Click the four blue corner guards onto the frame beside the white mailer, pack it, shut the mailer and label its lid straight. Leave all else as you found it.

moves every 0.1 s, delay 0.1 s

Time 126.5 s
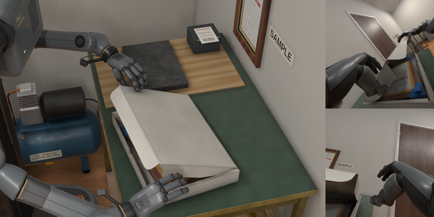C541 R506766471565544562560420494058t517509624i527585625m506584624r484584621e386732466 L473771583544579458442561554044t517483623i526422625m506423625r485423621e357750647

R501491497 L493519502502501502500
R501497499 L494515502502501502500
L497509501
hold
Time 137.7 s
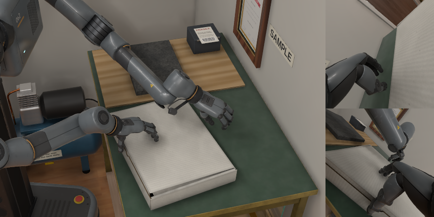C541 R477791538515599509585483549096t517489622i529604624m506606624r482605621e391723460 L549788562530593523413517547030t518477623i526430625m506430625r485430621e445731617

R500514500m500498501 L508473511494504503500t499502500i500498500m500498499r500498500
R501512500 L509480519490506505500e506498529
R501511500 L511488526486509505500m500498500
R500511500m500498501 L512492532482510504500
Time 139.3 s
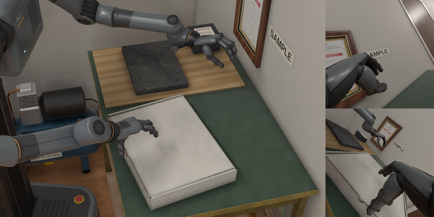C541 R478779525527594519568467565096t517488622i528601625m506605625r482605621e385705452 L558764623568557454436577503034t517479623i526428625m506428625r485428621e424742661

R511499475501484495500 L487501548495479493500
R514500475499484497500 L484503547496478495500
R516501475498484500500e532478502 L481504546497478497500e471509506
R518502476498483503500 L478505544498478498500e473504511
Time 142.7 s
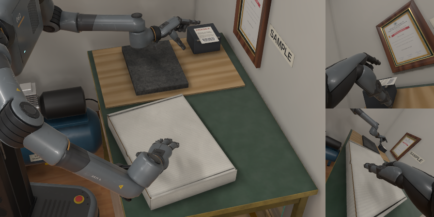C541 R496782501508597523528475593036t576588582i532636604m506646609r479637604e417694458 L528774675578559520456575451070t516513622i529396624m506456575r487460567e391750666

Ri501505494r499507493
Rt492505498
Rt498501499 L503503500t500495502i499506501
Ri501505494 L507508501t500489502i499511501
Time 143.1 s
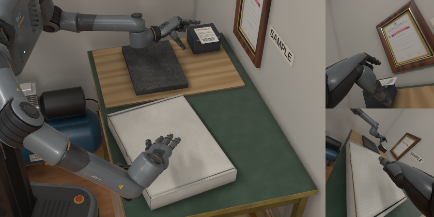C541 R496782501508597523528475593026t559603574i533638602m506653602r478644597e417694458 L529774675578559520456575451068t516512622i529398625m506456575r487460567e392750666

Rt499500500 L512514501t500488501i499510500
Rt499501500 L515518502t500489501i499507499
L516518502i499507499
Ri500500499 L515514501i499511500
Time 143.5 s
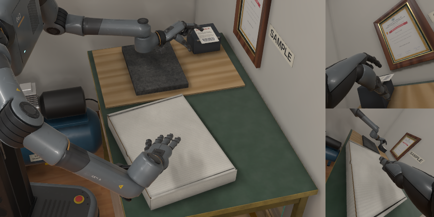C541 R496782501508597523528475593027t559603574i533640600m506653602r478644597e417694458 L535781676578559520456575451047t517498625i527411625m506456575r487460567e399751662

L514508501t500497498i499511500
L513503503t500493499i499511500
Ri501504495 L511501503t500491500i499510500
L508500503t500490500i499505500
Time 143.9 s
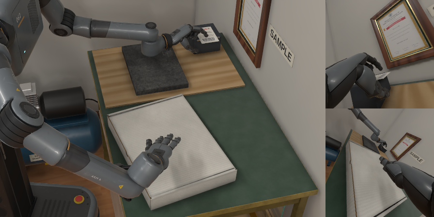C541 R496782501508597523528475593026t559603574i533638602m506653602r478644597e417694458 L541783677579559520456575451034t517492624i526425625m506456575r487460567e405751660

L505500502t500490500i500504500
L502500501t500492500
Lt500502500i500503500
Lt500497499i499507498m500500499r500500499
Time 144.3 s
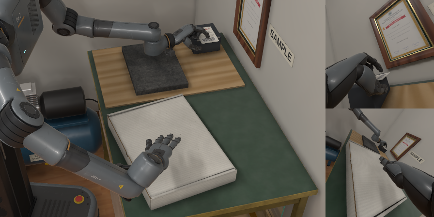C541 R496782501508597523528475593027t559603574i533640601m506653602r478644597e417694458 L542783677578559520456575451023t517483624i526429625m506456575r487460567e407750660

Lt500496500i499506500m500499500r500500501
Lm500500501r500500501
Lt500495500i500503501m500500501
Lt500495500i499505500
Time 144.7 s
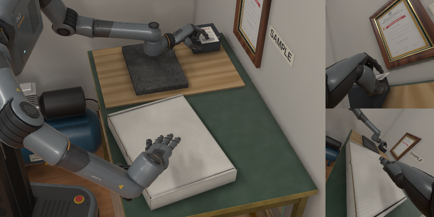C541 R496782501508597523528475593027t559603574i533640601m506653602r478644597e417694458 L542783677578559520456575451017t517479624i525435625m506456575r487460567e407750660

Lt500495500i499506500r500500499
Lt500495500i499506500
Lt500495500i499506500
Lt500495500i499507500
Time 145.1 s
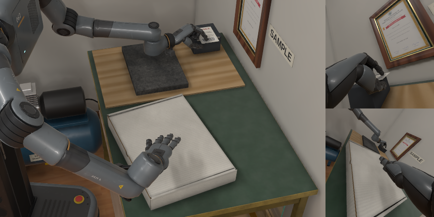C541 R496782501508597523528475593027t559603574i533640601m506653602r478644597e417694458 L542783677578559520456575451007t517473624i524442625m506456575r487460566e407750660

Lt500495500i499507500
Lt500495500i500506499
Lt500495500
Lt500495500
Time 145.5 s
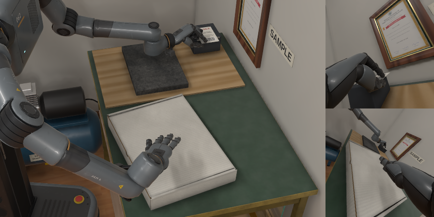C541 R496782501508597523528475593027t559603574i533640601m506653602r478644597e417694458 L542783677578559520456575451000t517468624i524448625m506456575r487460566e407750660

Lt500494500i500501500
Lt500493500
L501500501t500496499i500503499
Lt501492497i499510496m500500498r500500499
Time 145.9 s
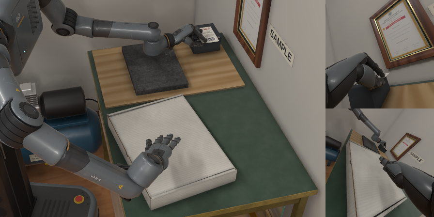C541 R495782501508597523528475593027t559603574i533640601m506653602r478644597e417694458 L542783677579559520456575451000t517463624i524448625m506456575r487460566e406750660

Lt501488495i499516493m500500497r500500497
Lt501486494i499517492
L500500501t501486495m500500497r500500497
L499498501m500500497r500500497
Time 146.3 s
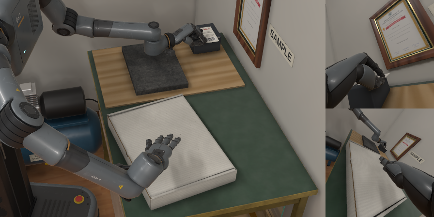C541 R496782501508597523528475593027t559603574i533640601m506653602r478644597e417694458 L542783677579558520456575451000t517461623i524450624m506456572r487460563e407750660

L498492500m500500497r500500497
L497485500m500500497r500500497
L496478499m500500497r500500497
L495472498m500500497
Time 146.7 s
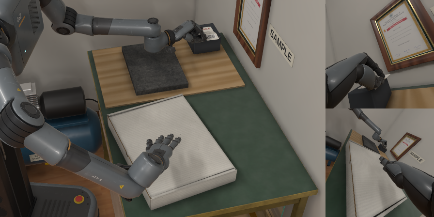C541 R496782501507597523528475593027t559603574i533640601m506653602r478644597e417694458 L542777677578559520456575451000t515460622i524452624m506456568r487460560e405750663

L494468496t503494498i499510496m500500497r500499498
L493470492500502499500t503498500i500506498m500500497
L491477483502505497500m500499498r500499499
L487487470503508495500t503496499r500498499
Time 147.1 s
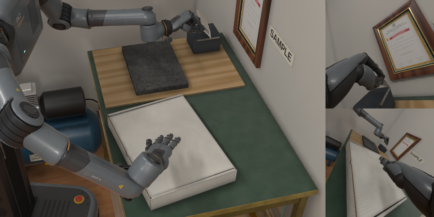C541 R496782501507597523528475593027t559603574i533640601m506653602r478644597e417694458 L538765673580557518456577453000t516462623i524452624m506456564r487459558e400748668

L484496460504511494500t503494498
L482501453505514493500t503493498i499508497
L482504451505516493500t503491497i499509496m500500499e478510483
L482505451505516493500t503490497i499511495e480509484
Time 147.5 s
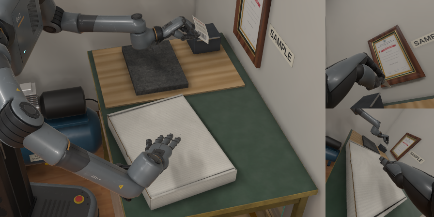C541 R496782501507597523528475593027t559603574i533640601m506653602r478644597e417694458 L531764653587548505456584468000t516462623i524452624m506455564r486457557e391752663

L482505451504517494500t504488496i499512495
L483505452504517495500t504485495i499511495
L483504451504517496500
L483504452505518496500t504490497i499507497
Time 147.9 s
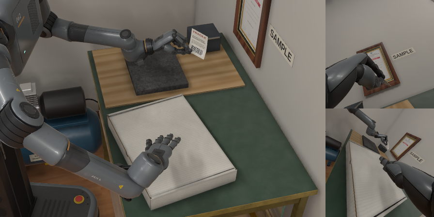C541 R496782501508597523528475593027t559603574i533640601m506653602r478644597e417694458 L523766630590542485456589484000t515461623i523453624m506455563r486457557e386752662

L484504452505518496500t504493498i499507497
L484503452504518497500t504492497i499509496e513489520
L484503452504518499500t504490497i499511495e516490518
L484503452505518499500t504488496i499512494
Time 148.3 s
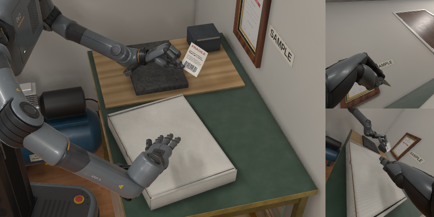C541 R496782501508597523528475593027t559603574i533640601m506653602r478644597e417694458 L515767608584540464458591503000t515461623i524452624m506455563r486457557e390748669

L484503451505518499500t505487495i499513493
L484503451506518500500
L485503451506517501500i499513494
L485502451506517501500t505488496
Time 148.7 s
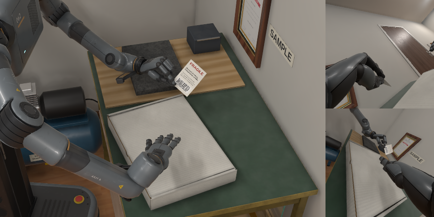C541 R496782501508597523528475593027t559603574i533640601m506653602r478644597e417694458 L508769585572544447461590521000t516460622i524452624m506455563r486457557e398747671

L484502450507517501500e524496497
L484502451507516501500e522498493
R500500500 L484502450507515502500e519502487
L484503450508514502500
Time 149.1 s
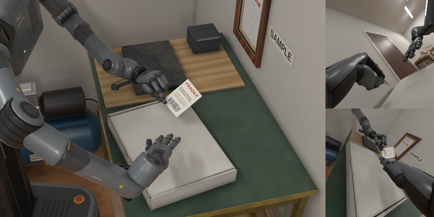C541 R496782501508597523528475593027t559603574i533640601m506653602r478644597e417694458 L500770563557551436467586540000t516461623i524452624m506455563r486457557e407747667

L484502451508514501500
L485502454508512501500
L488502461507510502500
L491501472505507501500
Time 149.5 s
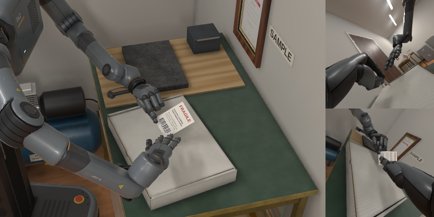C541 R496782501508597523528475593027t559603574i533640601m506653602r478644597e417694458 L493772542544560433474580555000t516461623i524452624m506455563r486457557e410751655

L495499485503504500500
L498500495t505492498i499509496
Lt505496499i500505498
hold
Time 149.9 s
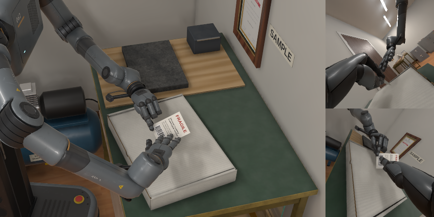C541 R496782501508597523528475593027t559603574i533640601m506653602r478644597e417694458 L492772538541562433476578558000t516461623i524452624m506455563r486457557e411752652

Lm500500501
L500500501499499502500
L499501503497498504500
L498502505495496506500
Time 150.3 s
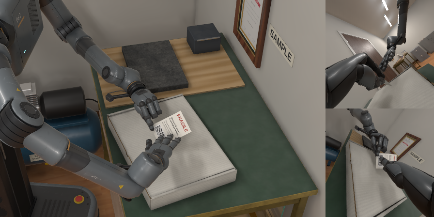C541 R496782501507597523528475593027t559603574i533640601m506653602r478644597e417694458 L492772539541562433473578556000t516462623i524452624m506455564r486457557e409752652

L498503506493494509500
L498504507492493511500
L498505508493493512500
L498504508493493512500
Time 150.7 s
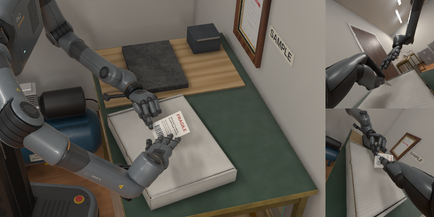C541 R496782501507597523528475593027t559603574i533640601m506653602r478644597e417694458 L491774542537561430456578544000t516462623i524452624m506455564r486457557e399756647

L498504508492493511500
L498504508492493511500
L498504508492493511500
L498504507492493511500
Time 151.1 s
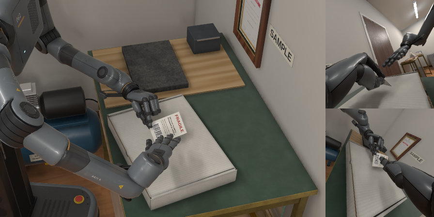C541 R496782501507597523528475593027t559603574i533640601m506653602r478644597e417694458 L490775545535558426438573529000t516462623i524452624m506455564r486457557e388758640

L498505507493493511500
L498504507494494510500
L499503505495495508500
L500502503496497505500
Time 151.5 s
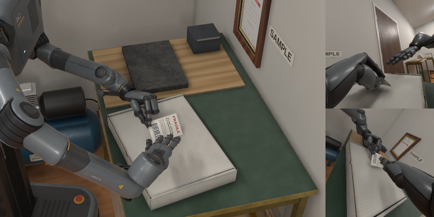C541 R496782501508597523528475593027t559603574i533640601m506653602r478644597e417694458 L490777548533556424426565516000t516462623i524452624m506455564r486457557e379758631

L500501502
hold
hold
hold
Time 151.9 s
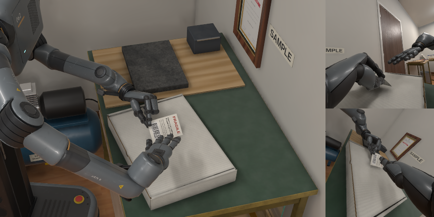C541 R496782501507597523528475593027t559603574i533640601m506653602r478644597e417694458 L490777548533555423425564514000t516462623i524452624m506455564r486457557e379758631

L500500499502501499500
L500500498504503497500
L499500497505506495500e515501520
L499500497506507495500
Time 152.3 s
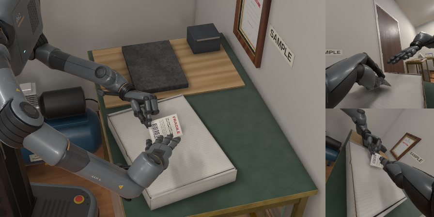C541 R496782501508597524528475593027t559603574i533640601m506653602r478644597e417694458 L489777547531557424428567521000t516462623i524452624m506455564r486457557e382758635

L499500498505506496500
L499499498503505496500
hold
hold
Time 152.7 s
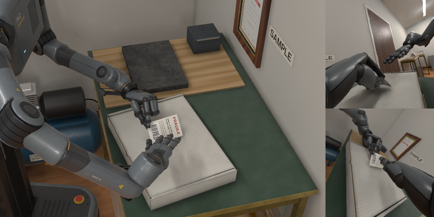C541 R496782501508597523528475593027t559603574i533640601m506653602r478644597e417694458 L489777547529560425434569529000t516462623i524452624m506455564r486457557e387758640

hold
L500502500502503498500
L501505500503505496500
L501507502
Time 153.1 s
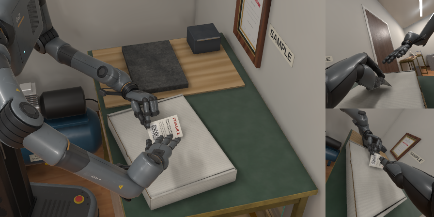C541 R496782501508597523528475593027t559603574i533640601m506653602r478644597e417694458 L489779546528561426437570534000t516462623i524452624m506455564r486457557e391757645

L500507503500502499500
L498507503
L498507505
L497507505
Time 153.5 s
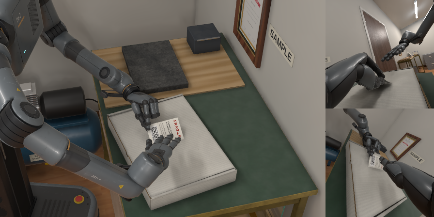C541 R496782501508597523528475593027t559603574i533640601m506653602r478644597e417694458 L488782548527561425438571535000t516462623i524452624m506455564r486457557e396755652

L498507505
L498507505
L498507504
L499506504
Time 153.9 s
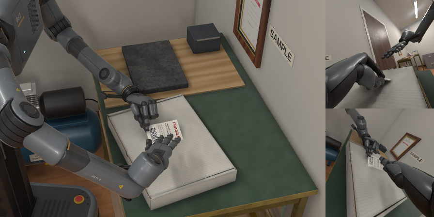C541 R496782501508597523528475593027t559603574i533640601m506653602r478644597e417694458 L487785550527561425438571535000t516462623i524452624m506455564r486457557e401753657

L499504503
L499503502
hold
hold
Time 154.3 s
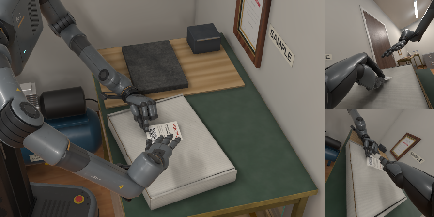C541 R496782501508597523528475593027t559603574i533640601m506653602r478644597e417694458 L487787551527561425438571535000t516462623i524452624m506455564r486457557e403751660

hold
L499499497500498500500
L498500496500496500500
L496500494500494499500t504494498i499507497
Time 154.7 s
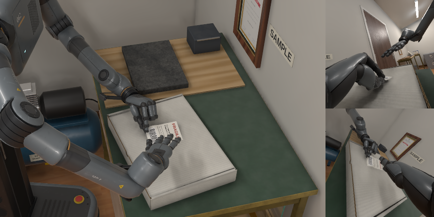C541 R496782501507597523528475593027t559603574i533640601m506653602r478644597e417694458 L487786550529561426437570533000t516462623i524452624m506455564r486457557e397754655

L496500494501493500500t504495499i499506498
L498501496501494500500t504494498
L499501497500496500500t504495499
L500500498500497500500
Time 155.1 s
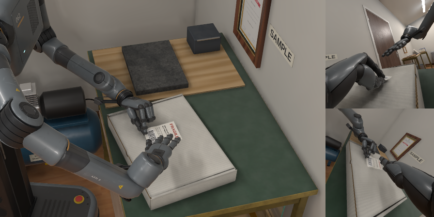C541 R496782501508597524528475593027t559603574i533640601m506653602r478644597e417694458 L486786548536561429435571528000t516462623i524452624m506455564r486457557e385758642

hold
hold
hold
R500505508
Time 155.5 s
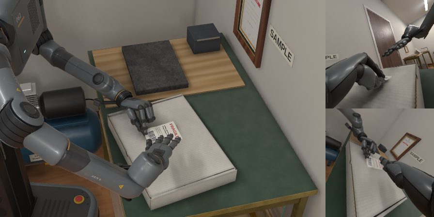C541 R496782501508597523528475593027t559603574i533640601m506653602r478644597e417694458 L486786548537561430434570527000t516462623i524452624m506455564r486457557e383758640

R501512518
R501517525
R500520529500500501500
R500521531
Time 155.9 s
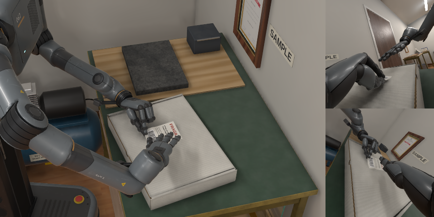C541 R496789511507597524528475593027t559603574i533640601m506653602r478644597e420698461 L486786548537561430434570527000t516462623i524452624m506455564r486457557e383758640

R500520530
R501520527
R501519523
R501517516
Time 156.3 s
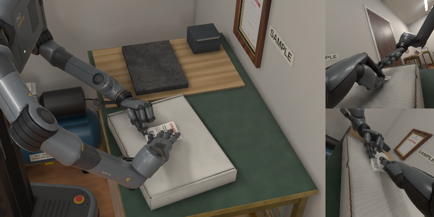C541 R496798523506597523528476593027t559603574i533640601m506653602r478644597e424705466 L486786548537561430434570527000t516462623i524452624m506455564r486457557e383758640

R501515509
R501514504
R500513502
R500511501i500502497
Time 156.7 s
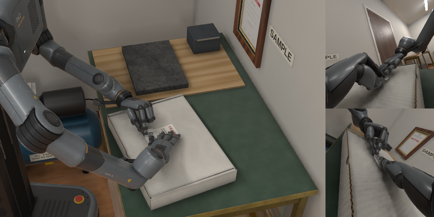C541 R497803526507597524528475593028t559603574i533642598m506654600r478644597e425710469 L486787548537561430434570527000t517463623i524452624m506455564r486457557e383758640

R500511500i500501497m500499501 Lt503495498i499505498
R499510500 L500499499t501498499i500502499
Rm500497503 L501498499t500501500i500499500
R499506501i500497502m500496504r500498503 L502497499t500501500
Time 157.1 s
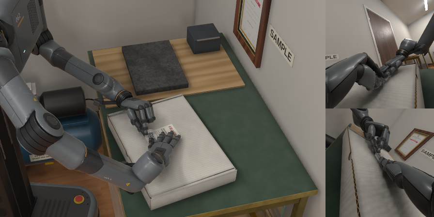C541 R497805526508596527527472592030t559603574i533644595m506656598r478646595e425712470 L486786548537561430435571527000t516463623i524451624m506455564r486457557e384758640

Ri500499500 L503497499t500502500i500498500
Ri500496502r500497503 L503497499t501503500i500498501
Ri500499499r500499501 L503497499t501506500i501493501m500500502r500501501
Ri500498500 L503498499t501511500i501487500m500501505r500501505
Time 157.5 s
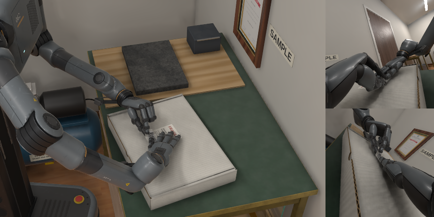C541 R497805526508596527527472592030t559603574i534644594m506655598r478646595e425712470 L487785547537561430435571527000t516468623i524447626m506455565r486457557e383758638

Rt499500500i500500498m500496505r500497504 L502498499t501510500i501488500m500500506r500503507
Ri500501498 L499498500t502508500i501492499m500500506r500502507
L495499500t502505500m500500505r500501505
Ri500497503m500495507r501495505 L491500499t503503500m500501504
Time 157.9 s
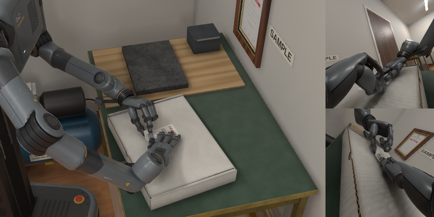C541 R497805526508596526527472592031t558603574i534645591m506656597r478647595e425712470 L488784547537561430435571527014t514477623i525437625m506456572r487460565e383758637

R499504500496500502500i500498504m500494507 L487499498t504501500
Rm500493509r501494506 L485499497t506501500r500500501
R500505499i500499503m500491510 L484499497t507500500m500500501
Rm500491510 L483498497t507499500
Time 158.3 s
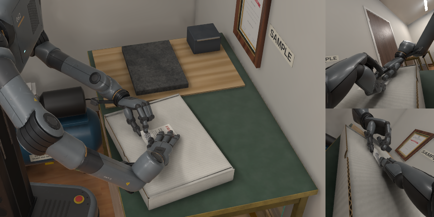C541 R496805527509596527526472593030t558603574i534644594m506655598r478645596e425712470 L483784547537561430435571527014t513477623i525437625m506457574r487460566e379758637

Ri500498503m500491510r501495506 L481495496t508499501
Rm500490511r501496505 L481486496
Ri500498503r501495506 L484477501t502503500i501495499
R500505498i500497504m500490511r501496505 L485474509t497509500i501490500
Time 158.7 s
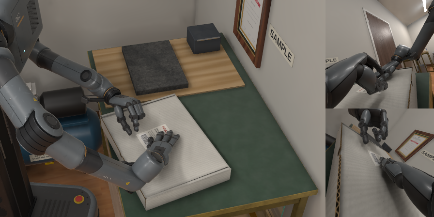C541 R496804527509596527526472592029t558603574i533644595m506654600r478644597e425712470 L475778546537561430435571527014t521477624i525436625m506457575r487460567e368756633

R500504499m500490511 L483474517t496514500i501485500
R498502500496502503500 L480474525t497517500i501483500e474490519
R495500501496504503500i500498503m500491509r500497503 L477474529t499516500i502484500e476489529
R487501501497508502500m500491509r500497503 L476474531t500509500e478486535
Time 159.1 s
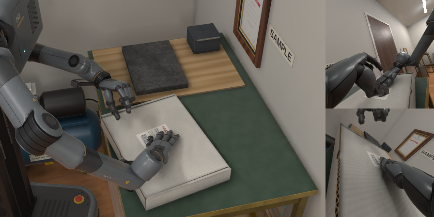C541 R496803527508596526529473592027t558603574i533642598m506652603r478642600e424711468 L466766556537561430434570527041t517495624i527416625m506457575r487460567e355751639

R478503501497512502500i500499501m500491508 L477475529t500503500
R472504499498514502500i500501499m500493507r500498501 L481479523t500499500
R469504499498515502500i500501498r500499501 L486485516
R469505498498516501500i500502497m500494506r500500499 L493492507
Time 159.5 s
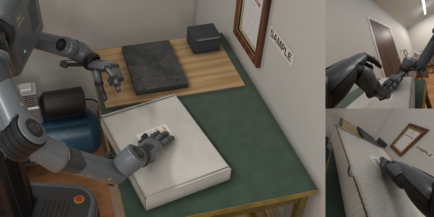C541 R486803528512597523548474584027t558603574i533641599m506652603r478641600e411710460 L457757567537561430434571527046t517497624i527412625m506457575r487460567e347744650

R471505499498515501500i500502497 L499498502
R471504499498515502500m500494506r500501499
R473505499498514502500m500494506r500501499
R480507498498510501500i500502496m500494506r500501499
